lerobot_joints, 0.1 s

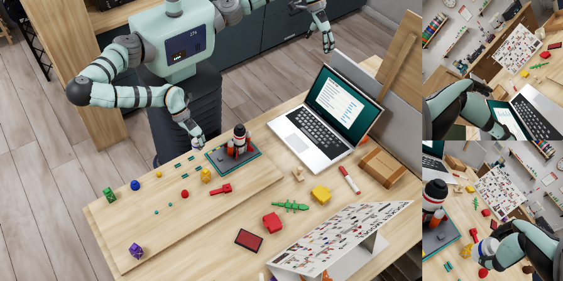R joints 95 75 -97 136 70 -71 106, 415 -177 214, 3 0 -100, 99 16 3, 31, tips 13 18 104, 18 62 105, 4 61 105. L joints 83 95 -47 110 123 -101 71, 438 339 440, 0 0 -100, -100 0 0, 81, tips 13 10 103, 18 -89 104, 3 -90 105. Torso joints 351. Base. Camera 1097 -550 1254, -51 32 -80, 56 83 -2
{"right_j1.pos": 95.3, "right_j2.pos": 75.2, "right_j3.pos": -96.9, "right_j4.pos": 135.6, "right_j5.pos": 70.0, "right_j6.pos": -71.2, "right_j7.pos": 105.9, "right_grip.pos": 39, "right_thumb_x.pos": 13.0, "right_thumb_y.pos": 17.7, "right_thumb_z.pos": 104.4, "right_index_x.pos": 18.2, "right_index_y.pos": 62.1, "right_index_z.pos": 105.3, "right_middle_x.pos": 3.8, "right_middle_y.pos": 60.9, "right_middle_z.pos": 105.5, "left_j1.pos": 83.4, "left_j2.pos": 94.9, "left_j3.pos": -47.3, "left_j4.pos": 110.3, "left_j5.pos": 123.2, "left_j6.pos": -100.8, "left_j7.pos": 70.5, "left_grip.pos": 100, "left_thumb_x.pos": 12.7, "left_thumb_y.pos": 10.3, "left_thumb_z.pos": 103.3, "left_index_x.pos": 17.8, "left_index_y.pos": -89.0, "left_index_z.pos": 104.3, "left_middle_x.pos": 3.4, "left_middle_y.pos": -89.5, "left_middle_z.pos": 105.2, "t1.pos": 351.4, "forward.pos": 0.0, "left.pos": 0.0, "turn_left.pos": 0.0}

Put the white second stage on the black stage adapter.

{"right_j1.pos": 98.6, "right_j2.pos": 67.8, "right_j3.pos": -94.1, "right_j4.pos": 130.7, "right_j5.pos": 74.5, "right_j6.pos": -63.8, "right_j7.pos": 92.4, "right_grip.pos": 20, "right_thumb_x.pos": 14.0, "right_thumb_y.pos": 32.3, "right_thumb_z.pos": 101.1, "right_index_x.pos": 17.3, "right_index_y.pos": 53.4, "right_index_z.pos": 103.8, "right_middle_x.pos": 4.0, "right_middle_y.pos": 55.9, "right_middle_z.pos": 104.1, "left_j1.pos": 83.4, "left_j2.pos": 94.9, "left_j3.pos": -47.3, "left_j4.pos": 110.3, "left_j5.pos": 123.2, "left_j6.pos": -100.7, "left_j7.pos": 70.4, "left_grip.pos": 100, "left_thumb_x.pos": 12.7, "left_thumb_y.pos": 10.3, "left_thumb_z.pos": 103.3, "left_index_x.pos": 17.8, "left_index_y.pos": -89.0, "left_index_z.pos": 104.3, "left_middle_x.pos": 3.4, "left_middle_y.pos": -89.5, "left_middle_z.pos": 105.2, "t1.pos": 351.3, "forward.pos": 0.0, "left.pos": -0.1, "turn_left.pos": 0.0}
